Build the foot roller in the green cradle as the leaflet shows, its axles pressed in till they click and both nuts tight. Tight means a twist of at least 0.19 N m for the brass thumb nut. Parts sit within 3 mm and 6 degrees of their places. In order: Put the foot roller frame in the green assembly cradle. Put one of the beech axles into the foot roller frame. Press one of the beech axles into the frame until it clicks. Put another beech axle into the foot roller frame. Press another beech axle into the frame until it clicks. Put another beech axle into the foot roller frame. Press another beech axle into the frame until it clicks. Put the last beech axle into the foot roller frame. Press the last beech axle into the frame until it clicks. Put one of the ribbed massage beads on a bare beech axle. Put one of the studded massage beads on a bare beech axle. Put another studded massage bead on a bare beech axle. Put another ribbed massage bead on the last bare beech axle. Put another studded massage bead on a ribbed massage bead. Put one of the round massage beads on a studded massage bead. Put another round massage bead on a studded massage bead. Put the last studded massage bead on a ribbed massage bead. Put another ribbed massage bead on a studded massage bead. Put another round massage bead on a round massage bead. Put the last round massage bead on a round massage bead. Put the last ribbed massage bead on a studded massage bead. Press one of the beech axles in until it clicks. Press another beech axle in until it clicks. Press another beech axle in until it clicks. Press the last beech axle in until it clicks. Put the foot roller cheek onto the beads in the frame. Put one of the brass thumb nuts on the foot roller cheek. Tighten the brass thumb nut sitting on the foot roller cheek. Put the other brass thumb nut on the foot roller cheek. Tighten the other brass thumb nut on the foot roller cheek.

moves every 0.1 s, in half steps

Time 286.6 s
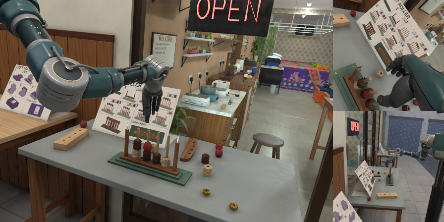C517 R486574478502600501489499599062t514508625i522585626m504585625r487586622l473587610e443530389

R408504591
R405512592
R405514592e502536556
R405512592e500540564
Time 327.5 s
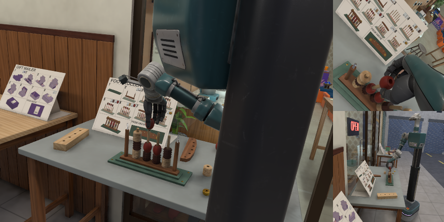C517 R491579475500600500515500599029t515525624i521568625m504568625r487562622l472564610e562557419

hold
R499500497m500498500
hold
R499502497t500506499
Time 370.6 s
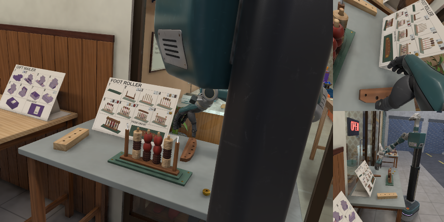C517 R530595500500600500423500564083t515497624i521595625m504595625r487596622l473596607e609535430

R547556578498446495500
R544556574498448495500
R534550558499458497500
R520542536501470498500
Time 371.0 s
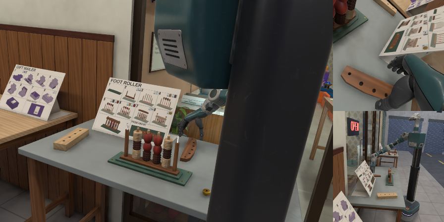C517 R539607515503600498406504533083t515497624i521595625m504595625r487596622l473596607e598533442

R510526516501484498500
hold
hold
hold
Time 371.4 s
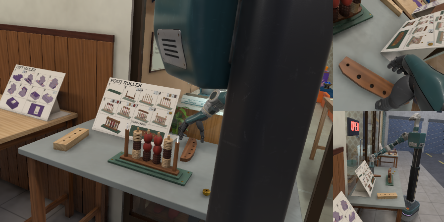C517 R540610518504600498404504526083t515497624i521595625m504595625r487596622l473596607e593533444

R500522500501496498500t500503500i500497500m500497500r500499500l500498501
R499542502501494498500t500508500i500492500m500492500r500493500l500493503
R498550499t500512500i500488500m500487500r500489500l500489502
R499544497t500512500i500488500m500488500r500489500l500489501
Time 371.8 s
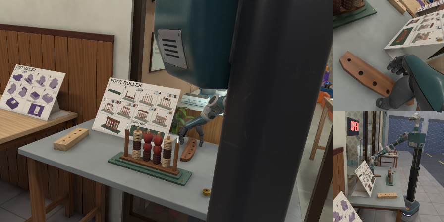C517 R540617519504600498403505524069t515504624i521588625m504588625r487590622l473589609e587535446

R500534496t500511500i500488500m500488500r500489500l500489500
R499522497t500511500i500489500m500490500r500488500l500496500
Rt500509500i500495500m500495500r500494500l500494500
R500502496t500498500i499500500m500501500r500494499l500495500
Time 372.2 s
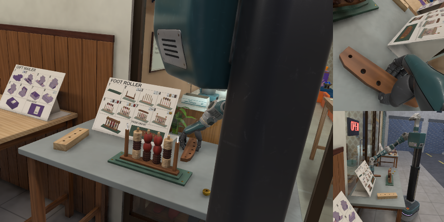C517 R540622519504600498403504524047t515514625i521576625m504576625r487577622l473579609e582536446

Rt501510499i499496500m500499500r500496499
Rt502520496i499490498m500495499r500497499
Rt503529493i500485497m500493498r501497500
Rt502527494
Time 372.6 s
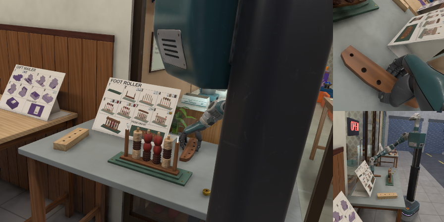C517 R540622518504600499403504524045t516517624i521576625m504577625r487576622l473575609e582536446

Rt501528493i500482496m501490498r501496499l500497500
R502496496
R502476496l500497500
R499448497i499483497
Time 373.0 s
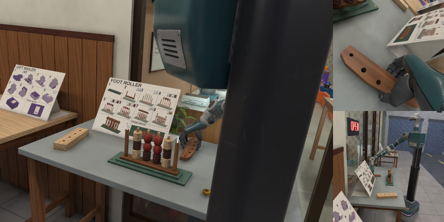C517 R540621518504600498403504524044t516517624i521576625m504576625r488576621l473572609e584536446

R498416495502498501500t500527494m500491498e561476498
R496396489
R494386480500492500500t500525494i500485497m500492498r500497500
R491388469498486499500t500523495i500486497
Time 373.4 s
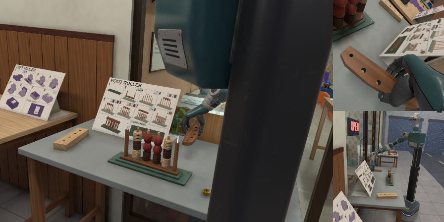C517 R540602517504600500402504521044t515516624i521576625m504576625r488576621l473571609e598530444

R485404444498472499500t500521496i500487498m500493499r500498500
R474422419499458502500r500497500
R456442401499446502500t500520496i500488498
R440454398498438499500
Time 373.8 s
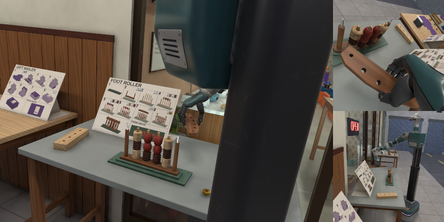C517 R535585503504600501400504495045t515516624i521576626m504576626r487576622l473571609e607525442

R422460403498434499500t499519496m500494498
R413460409497432501500e458500528
R407460416497432501500t499520496m500493498
R406460419498432499500t500523495i499487497r500496499
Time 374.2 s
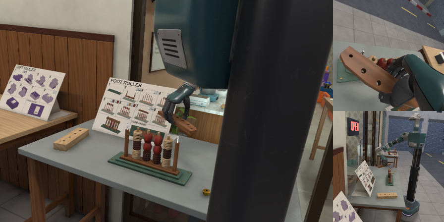C517 R516576482504600502417504445045t515516624i521575625m504576625r487576622l473571609e599525447

R403460420500434500500t501525495i499486497m500492498
R403462420499434502500
R410480424497438501500t501526494
R421500433498444499500
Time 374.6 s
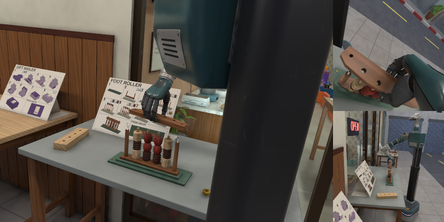C517 R498571467502600503450504414045t515516624i521575625m503575625r487575622l473571609e581527454

R449526458500466500500
R478538481500486500500
R498530495
Rt501525495
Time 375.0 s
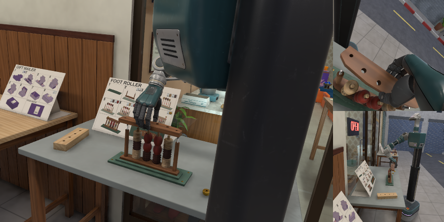C517 R493577464502600503460504409045t515516624i521575625m503575625r487575622l473571609e573529454

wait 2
Rt500523495m501493498
Ri500487498r500497500
R502500505500498500500t500522496i500488498
R508500520499494502500
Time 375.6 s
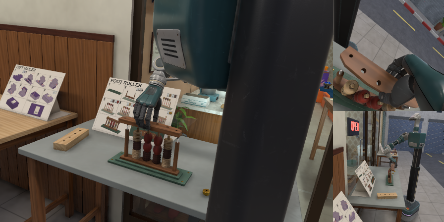C517 R493577464502600503459504409045t515516624i521575625m504576625r487575622l473571609e573529454

R511504528499494502500t500523496
R510512525500496500500
R505512513500496500500
R500506504
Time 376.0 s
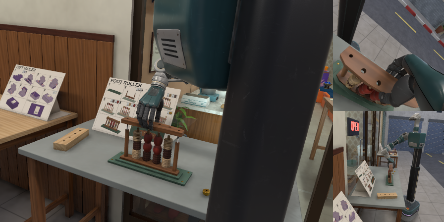C517 R495579469501600502463503407045t515516624i521575625m504576625r487575622l473571609e572528454

hold
R499498497
hold
hold
R499500497501502498500
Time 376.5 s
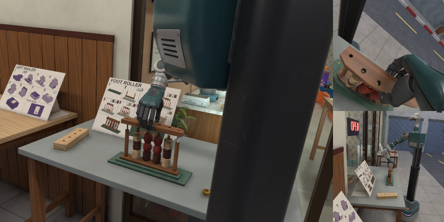C517 R495579470501600503464503407045t515516624i521575625m504576625r487575622l473571609e572528455

R499502497
R499504497
R499506497
R499506497
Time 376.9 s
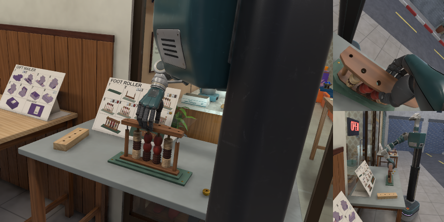C517 R495580470502600503463503407045t515516624i521575625m504576625r487575622l473571609e572529454

R498506495
hold
R499500497
hold
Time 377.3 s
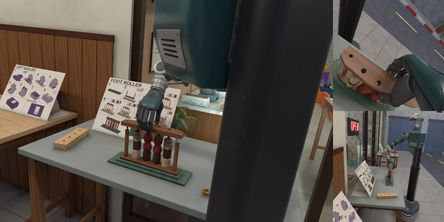C517 R495581470502600503463503407045t515516624i521575625m504576625r487575622l473571609e571529454

hold
R499508497
R499518497
R500526496
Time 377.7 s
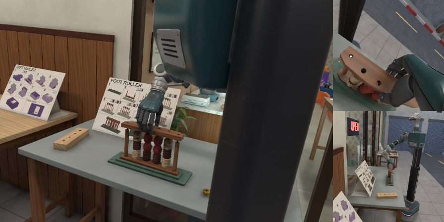C517 R495584470502600503463503407045t515516624i521575625m504576625r487575622l473571609e571529454

R499524497
R499516497
hold
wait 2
Rt500512498i500494499m500497499r500498500
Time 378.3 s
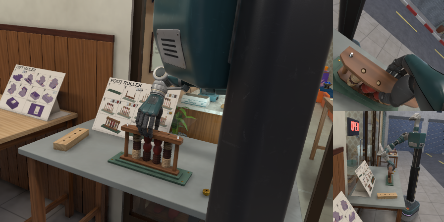C517 R495586469502600503463503407046t515515624i521576625m504576625r487576622l473571609e571531453

Rt501500500i500499500m500499500r500499500
Rt500499500i500501500m500501500r500501500l500501500
Rt500499500i500502500m500502500r500502500l500502500
Rt500499500i500503500m500503500r500503500l500503500
Rt500498500i500503500m500503500r500503500l500504500
Rt500493500i500508500m500508500r500509500l500513500
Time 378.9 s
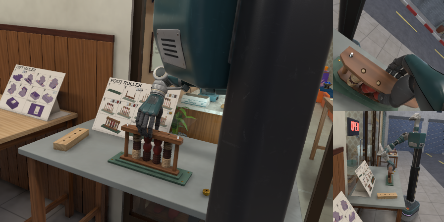C517 R495586470502600503463503407052t515512625i521579626m504579625r487579622l473575609e571531453

Rt500492500i500509500m500509500r500510499l500515500
Rt500495500
hold
Rr501501500l500501500
Rl500501500
hold
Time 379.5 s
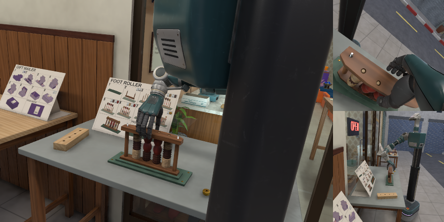C517 R495586470502600503463503407067t515506625i521587626m504588625r487588621l472590609e571531453

hold
R499488497
R499466497
R502442496500502500500e515478514
R507424495500506500500
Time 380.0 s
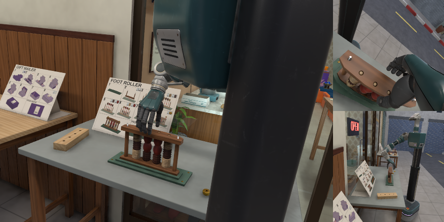C517 R495580470501600503462503407067t515506625i521588626m504588625r488588622l472590609e572528454

R530436492500524500500
R565470489500550500500
R592502484500566500500
R597510482500570500500
